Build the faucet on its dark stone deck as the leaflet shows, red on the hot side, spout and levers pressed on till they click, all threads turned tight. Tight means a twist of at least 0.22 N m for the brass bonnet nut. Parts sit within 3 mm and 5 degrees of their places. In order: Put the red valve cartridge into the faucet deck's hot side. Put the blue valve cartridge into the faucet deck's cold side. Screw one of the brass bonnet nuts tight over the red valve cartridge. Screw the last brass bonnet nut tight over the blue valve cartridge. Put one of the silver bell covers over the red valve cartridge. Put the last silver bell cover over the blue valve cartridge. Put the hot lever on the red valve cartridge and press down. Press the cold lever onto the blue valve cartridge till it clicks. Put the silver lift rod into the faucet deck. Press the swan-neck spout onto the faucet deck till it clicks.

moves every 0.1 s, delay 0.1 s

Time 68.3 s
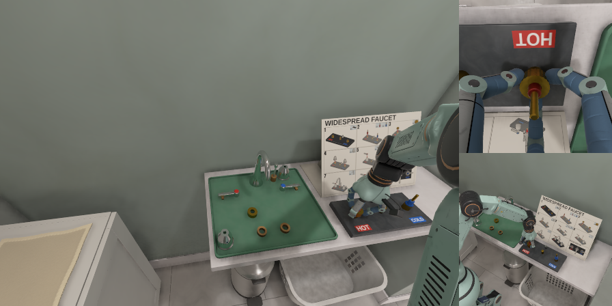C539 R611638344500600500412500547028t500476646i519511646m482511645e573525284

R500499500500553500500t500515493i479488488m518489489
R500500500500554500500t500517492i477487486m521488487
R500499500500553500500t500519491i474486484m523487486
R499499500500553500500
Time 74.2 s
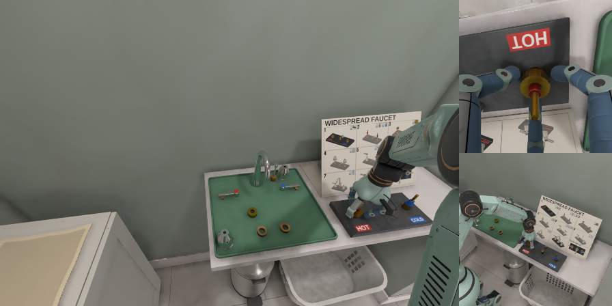C539 R611638344500600500409500542044t500470646i526515647m474515647e573525284

R500500500500489500500
hold
hold
Rt500504500i496497500m505497500
hold
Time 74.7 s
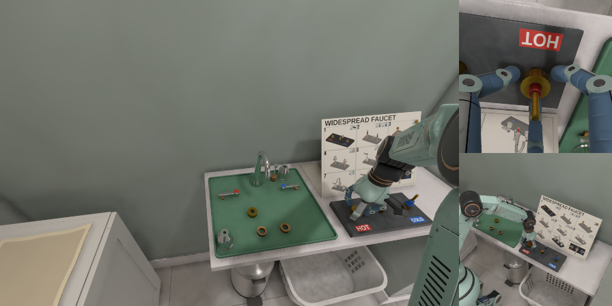C539 R611638344500600500403500525044t500470646i526515647m474515647e573525284

Rt500504500m505497500
Rt500504500i496498500m505498500
Rt500504500i496498500
Rt500505498i493496497m508496496
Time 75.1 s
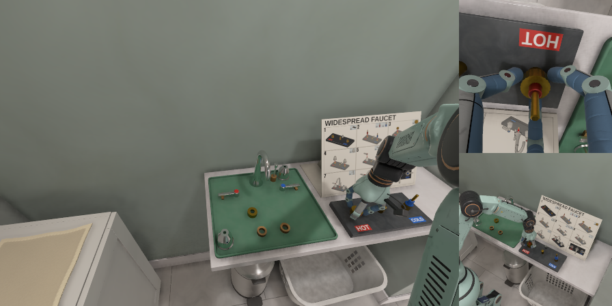C539 R611638344500600500403500525034t500475646i522512647m479512647e573525284

Rt500513494i483490491m517490490
Rt500520490i475485484m526485483
R500500500500503500500t500520490i475486484
R500499500500522500500i476486485m524486485
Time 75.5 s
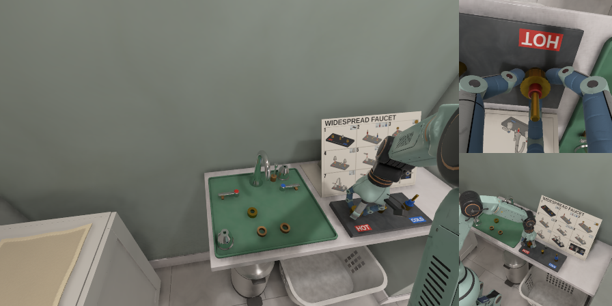C539 R611638344500600500403500526028t500477646i520511646m482510646e573525284

R500499500500542500500t500519491
R500499500500551500500
R500499500500553500500i475487485
R500499500500554500500
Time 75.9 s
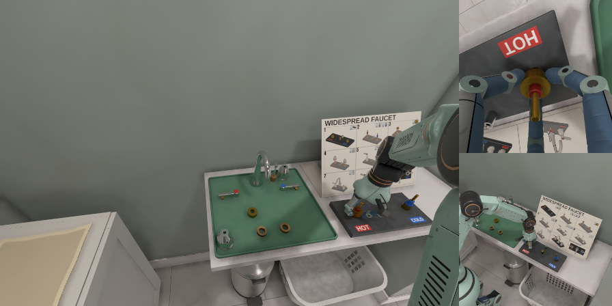C539 R611638344500600500436500577028t500477645i520510645m482511646e573525284

R499499500500554500500
R499499500500553500500
R499499500500553500500
R499499500500553500500
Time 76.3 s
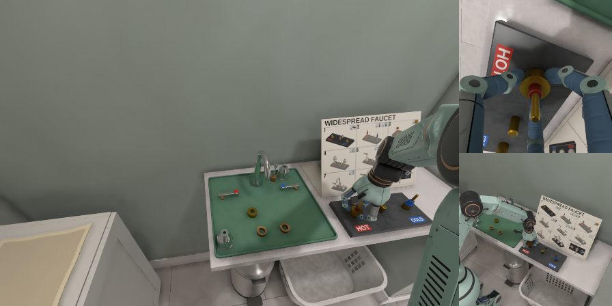C539 R611638344500600500511500599028t500477645i520510645m482511646e572525284

R499499500500554500500
R499499500500554500500
R499499500500553500500i475488486m523484486
R499499501500553500500
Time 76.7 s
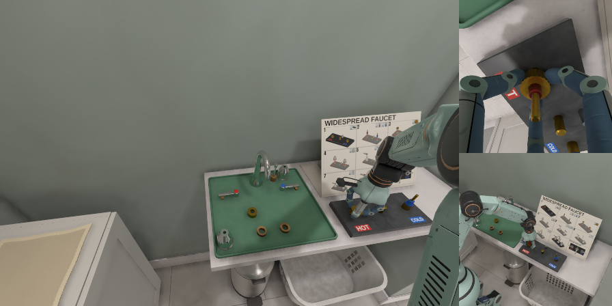C539 R611638344500600500579500561028t500477645i520510645m482511646e572525284

R499499501501554500500
R499499501501554500500
R499499501500553500500
R499499501500553500500
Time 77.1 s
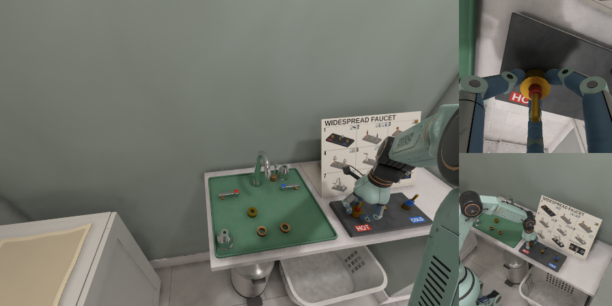C539 R611638344500600500599500486028t500478645i519511645m481510646e573525284

R499499501500553500500i477486486m525485484
R500499501500554500500
R500500501500554500500
R500499501501553500500
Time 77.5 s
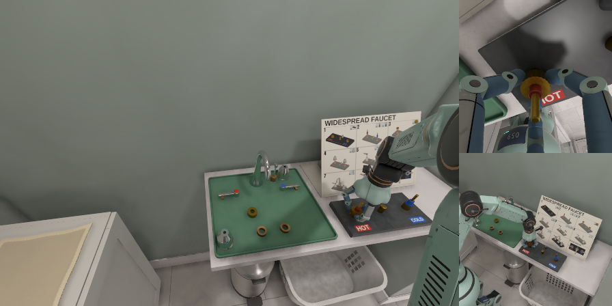C539 R611638344500600499558500419028t500478645i519511646m481511646e573525284

R500499501501553500500
R500500501500553500500
R500499501500550500500
R500499501500532500500
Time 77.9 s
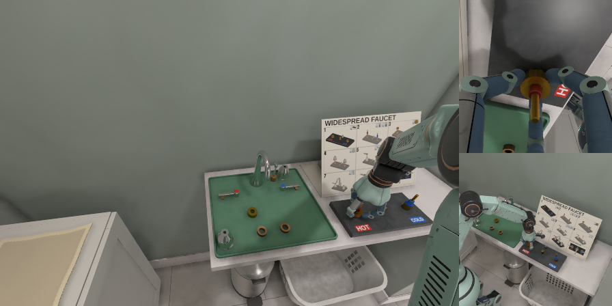C539 R611638344500600500483500401028t500478645i519511646m482511646e573525284

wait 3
Rt500510496i487493494m512491494
Rt500499500i499500500m501500500
Rt500498500i502501500m498501500
Rt500496500i503502500m497502500
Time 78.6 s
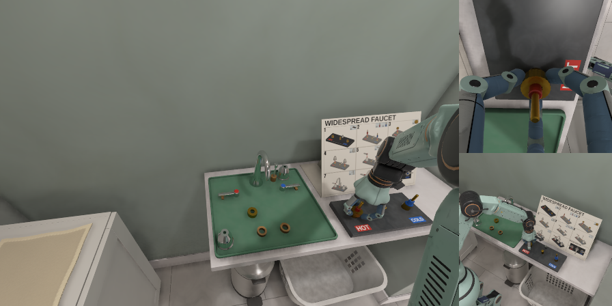C539 R611638344500600500465500406029t500477646i520511646m481512646e573525284

Rt500496500i503502500m497501500
Rt500497500
Ri502501500m496501500
Rt500499500i502501500
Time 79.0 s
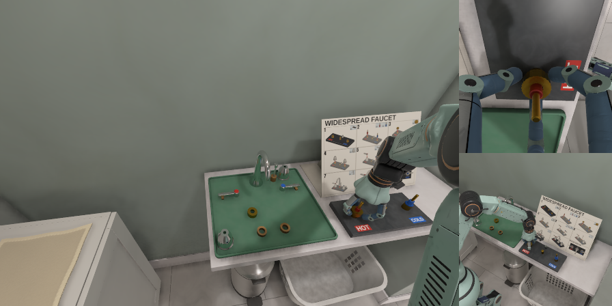C539 R611638344500600500466500406037t500473646i523513646m478513646e573525284

R500500500500488500500t500498501m497501500
R500500500500467500500m498501500
R500500500500453500500
R500500500500448500500
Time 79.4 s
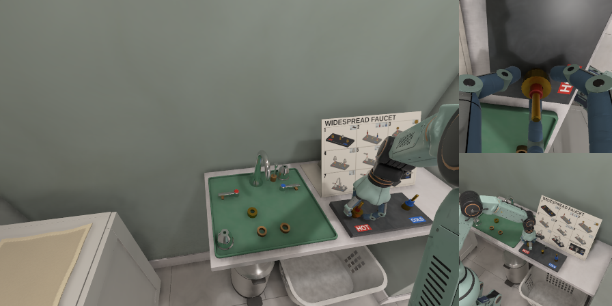C539 R611638344500600500488500401042t500471646i525514646m475514647e573525284

R500500500500447500500
R500500500500447500500
R500500500500447500500
R500500500500447500500
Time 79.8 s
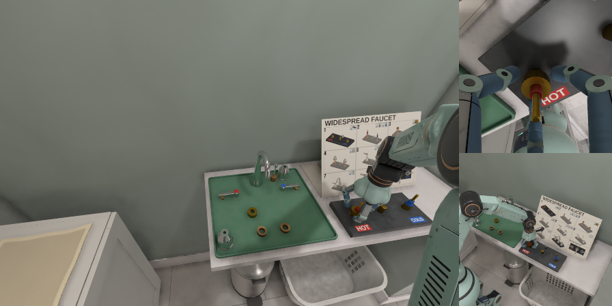C539 R611638344500600500562500422043t500471647i525514646m474515647e573525284

R500500500501448500500
R500500500501447500500
R500500500500447500500
R500500500500447500500
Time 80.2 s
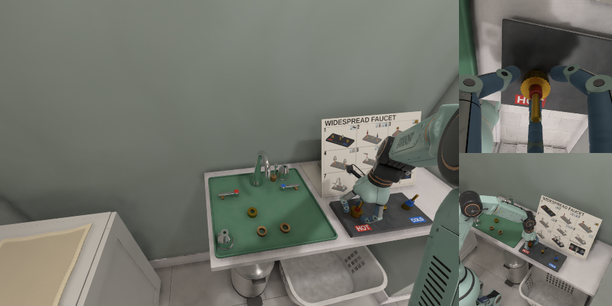C539 R611638344500600500600500490043t500471647i525514646m474515647e573525284

R500500500500447500500
R500500500500447500500
R500500500500447500500
R500500500500446500500
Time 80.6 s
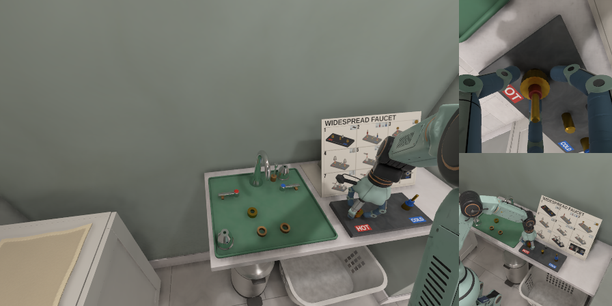C539 R611638344500600500577500564043t500471647i525514646m474515647e573525284

R500500500500447500500
R500500500500447500500
R500500500500447500500
R500500500500447500500
